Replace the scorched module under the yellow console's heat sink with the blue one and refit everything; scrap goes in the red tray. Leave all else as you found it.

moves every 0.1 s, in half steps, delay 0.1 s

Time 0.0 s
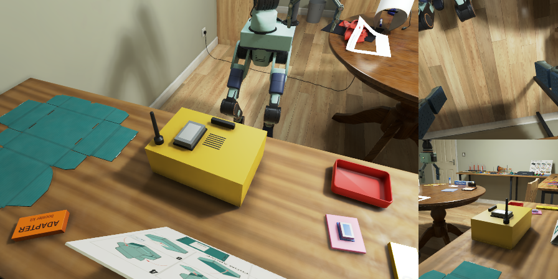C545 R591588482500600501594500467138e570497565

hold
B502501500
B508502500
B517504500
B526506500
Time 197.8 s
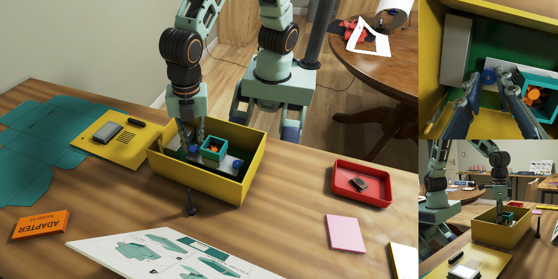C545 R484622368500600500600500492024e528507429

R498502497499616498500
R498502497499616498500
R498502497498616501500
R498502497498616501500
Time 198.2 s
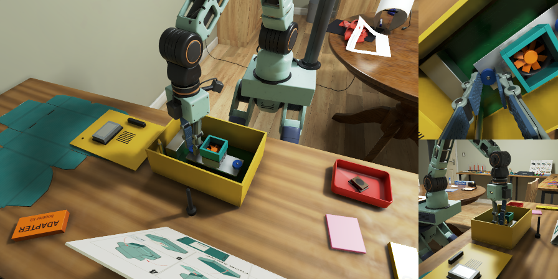C545 R484622367500600501559500420024e532507426

R496502498498614501500
R497502499498616501500
R497502499498614501500
R497502499498616501500
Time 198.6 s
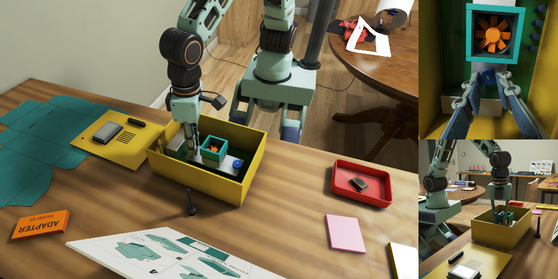C545 R484622367500600501478501403024e536507423

R497502499498612501500
R498502501498592501500
R498502501498570501500
R498502501500556500500
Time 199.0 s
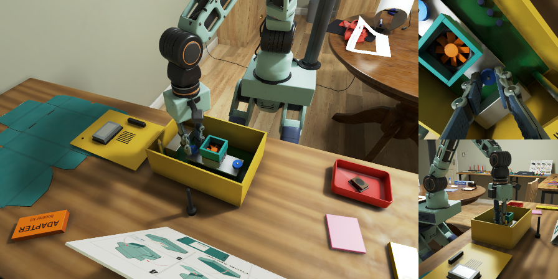C545 R484622367500600500414500449024e539508420

R498502501500550500500e502500496
R498502501500548500500
R498502501500552500500
R498502501500552500500
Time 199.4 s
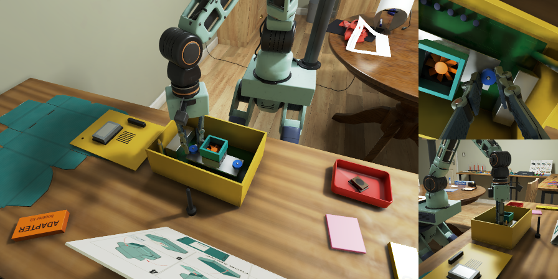C545 R484622367500600500401500486024e541508419

R498502501500552500500
R501502502500550500500
R501502502500550500500
R501504502500540500500
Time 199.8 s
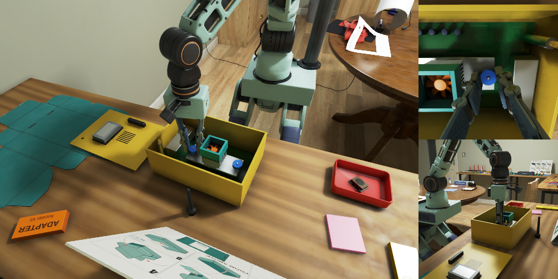C545 R484622367500600500403500524024e542509417

R500500500500498500500
hold
hold
hold
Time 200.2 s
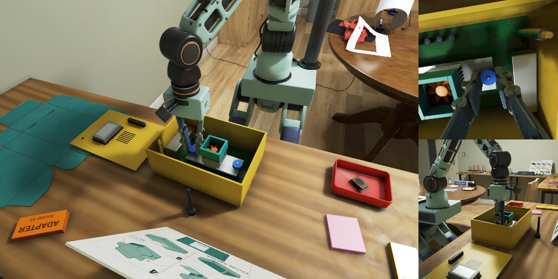C545 R484622367500600500406500533024e543509417

hold
R500500500500498500510
R500500500500498500508
hold
hold
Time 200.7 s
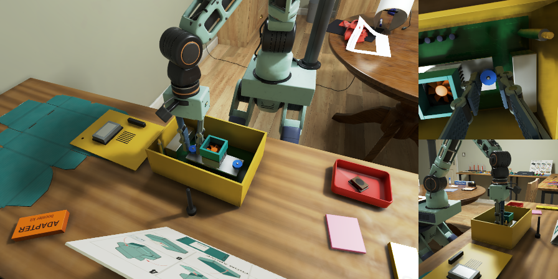C545 R484622367500600500405500532031e543509417

hold
R500486500
R500466500
R500438500
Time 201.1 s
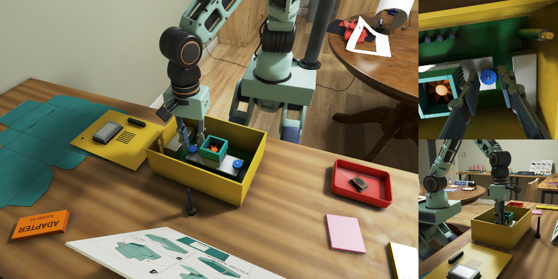C545 R484621367500600500405500532032e543509417

R500414500
R487414510500480500500
R469436522500452500500
R442464540502436499500
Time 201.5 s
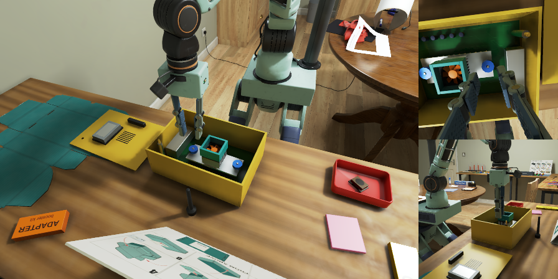C545 R483604368499600499404500526032e545505424

R420486558502434499500
R407504567500440500500
R404514569500444500500
R405522568501448502500
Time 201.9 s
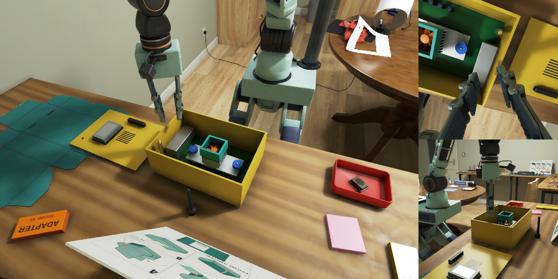C545 R467600379500600500402500480032e537505427

R409528566501452502500
R411532565500452500500
R407540567500448500500
R415546561501444502500
